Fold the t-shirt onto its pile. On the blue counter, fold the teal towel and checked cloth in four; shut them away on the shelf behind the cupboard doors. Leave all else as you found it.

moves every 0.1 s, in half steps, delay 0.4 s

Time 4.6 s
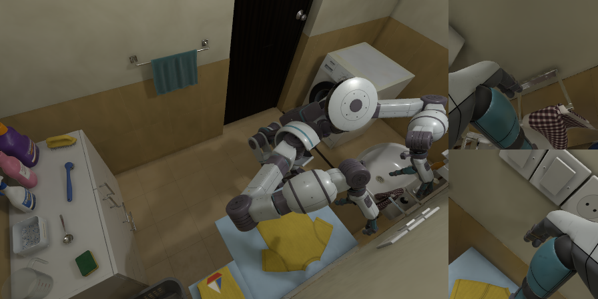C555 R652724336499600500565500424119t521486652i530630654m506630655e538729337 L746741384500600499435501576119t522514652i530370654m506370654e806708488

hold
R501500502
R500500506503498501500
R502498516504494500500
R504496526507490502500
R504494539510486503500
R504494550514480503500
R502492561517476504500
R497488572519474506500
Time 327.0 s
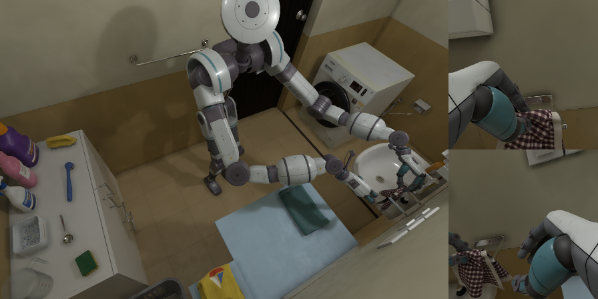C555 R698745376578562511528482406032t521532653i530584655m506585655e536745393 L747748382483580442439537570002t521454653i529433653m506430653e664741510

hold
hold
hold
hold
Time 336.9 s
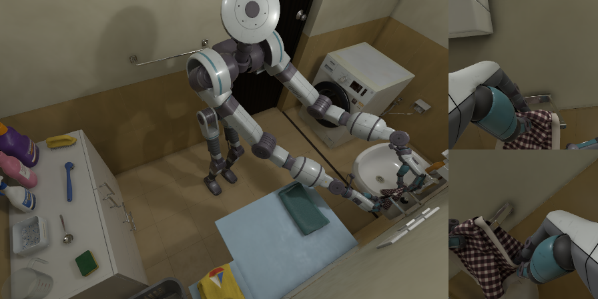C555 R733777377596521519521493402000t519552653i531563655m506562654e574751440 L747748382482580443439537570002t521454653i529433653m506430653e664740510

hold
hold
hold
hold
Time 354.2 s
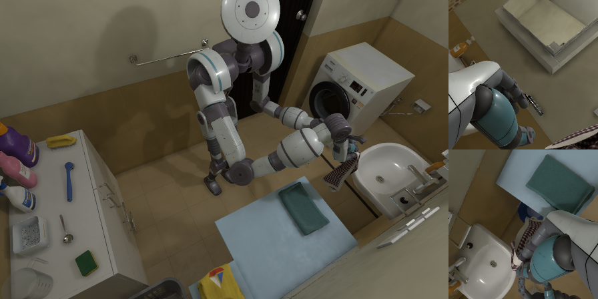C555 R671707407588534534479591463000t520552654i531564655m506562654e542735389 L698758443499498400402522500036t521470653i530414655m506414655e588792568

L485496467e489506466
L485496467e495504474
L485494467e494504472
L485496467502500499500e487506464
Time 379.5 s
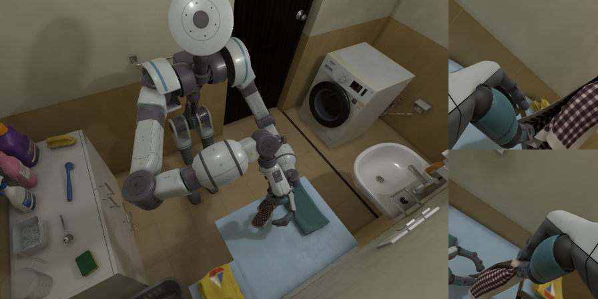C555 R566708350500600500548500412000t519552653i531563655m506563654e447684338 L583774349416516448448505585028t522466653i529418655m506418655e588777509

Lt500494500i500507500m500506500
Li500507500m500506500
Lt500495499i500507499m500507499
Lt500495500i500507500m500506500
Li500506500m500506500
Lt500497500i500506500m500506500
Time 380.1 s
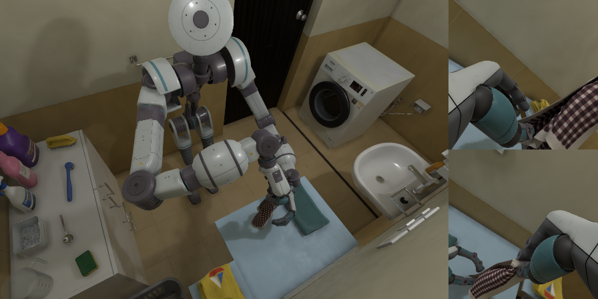C555 R566708350500600500548500412000t519552653i531563655m506563654e447684338 L583773349416516448448505585021t522463653i529421655m506422655e589777509

Lt500496500i500507499m500506499
Lt499495500
Lm500503500
L499500498t500495500i500504500m500505500
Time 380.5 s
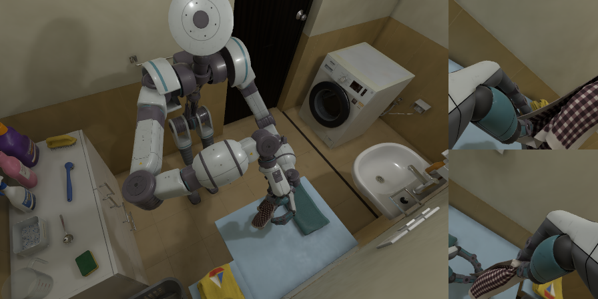C555 R566708350500600500548500412000t519552653i531563655m506563654e447684338 L583773349416516448448505585008t522457653i529429655m506429655e589777509

L497500499t500494499i500505499
L497500499t500493499m500504500
L497502499t500495499i500504499m500501500
Lt501486496i500510497m501504498
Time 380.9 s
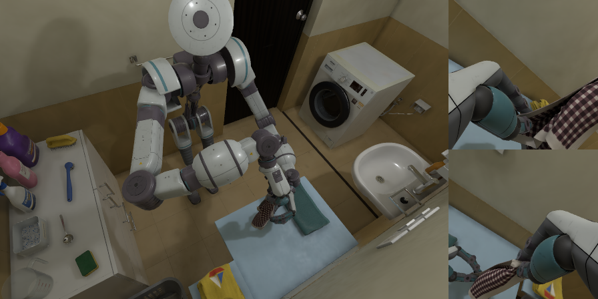C555 R566708350500600500548500412000t519552653i531563655m506563654e447684338 L583773349416516448448505585000t521454654i529435655m506435654e589777509

Lt503476491i499517493m501508496
Lt504468487i498521491m501510495
Li498521491
hold
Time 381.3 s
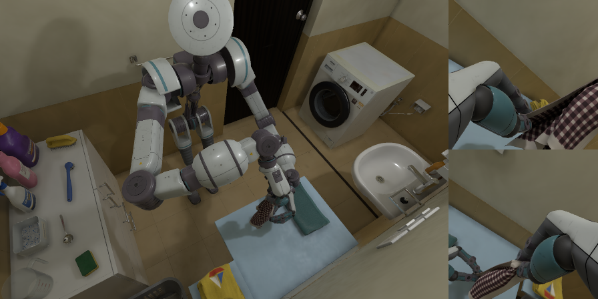C555 R566708350500600500548500412000t519552653i531563655m506563654e447684338 L582773348416516448448505585000t521453654i530435655m505438655e588777509

Li495519491
Li496520491m501508495
hold
hold
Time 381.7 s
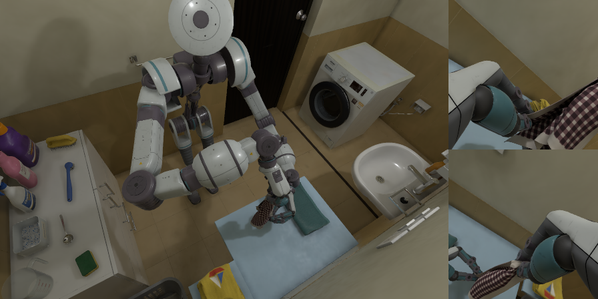C555 R566708350500600500548500412000t519552653i531563655m506563654e447684338 L582774348416516448448505585000t522451654i534438655m506440654e588777509

hold
hold
hold
hold
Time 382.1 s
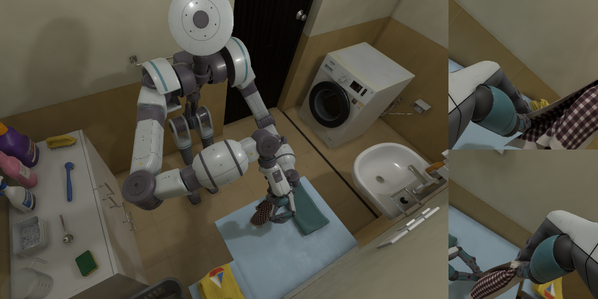C555 R566708350500600500548500412000t519552653i531563655m506563654e447684338 L582774348416516448448506585000t520450654i530436655m505440654e588777509

hold
hold
hold
hold
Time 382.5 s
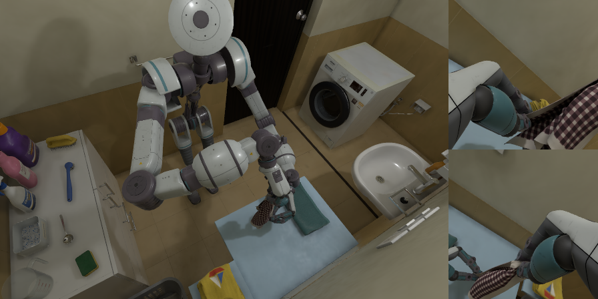C555 R566708350500600500548500412000t519552653i531563655m506563654e447684338 L582774348416516448448506585000t520450654i530437655m505440654e588777509

hold
hold
hold
hold
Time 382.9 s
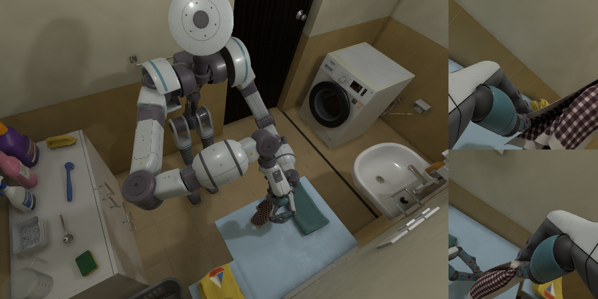C555 R566708350500600500548500412000t519552653i531563655m506563654e447684338 L582774348416516448448506585000t520450654i530437655m505440654e588777509

hold
R492506501 L498494505502500495500
R481512501 L496488512507500489500
R466518500 L494480519509500484500
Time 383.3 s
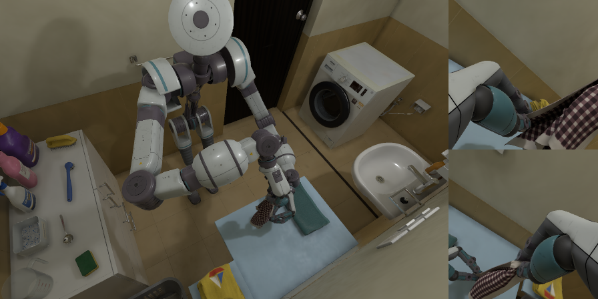C555 R566708350500600500548500412000t519552653i531563655m506563654e447684338 L582774348416516448448506585000t520450654i530437655m505440654e588777509

R458520501 L492476524512500481500
R451524501 L489474528513500478500e565454531
R449528500 L487470528515500477500
R447530501502500499500 L488470530515500477500
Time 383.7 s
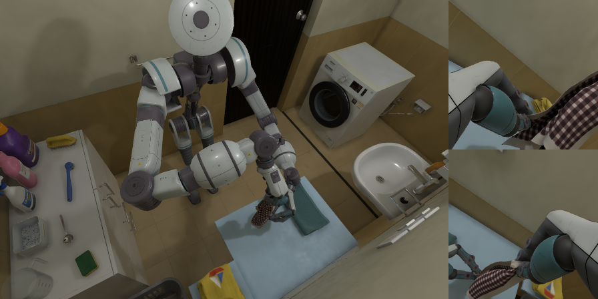C555 R564710350500600500548500412000t519552653i531563655m506563654e445685338 L582772350417522449448506585000t520450654i530436655m505440654e591776511

R447528501 L487470528516502475500
R447530501 L487472528516502475500
R449530500e443508509 L487470528516502475500
R449532502e443506509 L487472528514500475500
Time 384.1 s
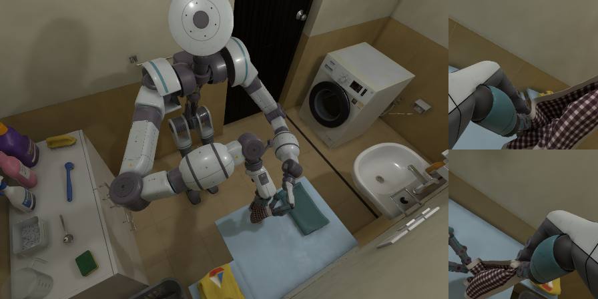C555 R554715350500600500548500412000t519552653i531563655m506563654e435689338 L580767355422539451449505586000t520450654i530436655m505440654e603767517

R452532503e444508510 L487470528514500475500
R452536503e446512514 L487474526516502475500
R454534503 L487474526516502475500
R455540504 L482484526517502477500
